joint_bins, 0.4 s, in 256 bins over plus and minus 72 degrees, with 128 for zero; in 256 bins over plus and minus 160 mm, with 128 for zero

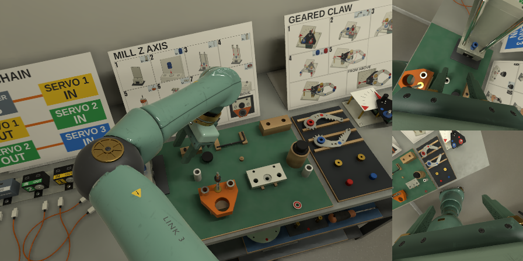R joints 140 41 -103 101 -99 124 -164, 423 -199 426, 0 0 -100, 0 -100 0, 110. L joints 102 45 -110 88 126 -126 20, 491 376 151, -20 47 -86, 92 39 0, 44. Torso joints 326. Base. Camera 137 304 737, 58 5 -82, -2 -100 -7

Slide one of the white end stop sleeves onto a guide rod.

128 128 128 128 128 128 128 255 119 115 122 120 128 130 139 103 128 128 128 128
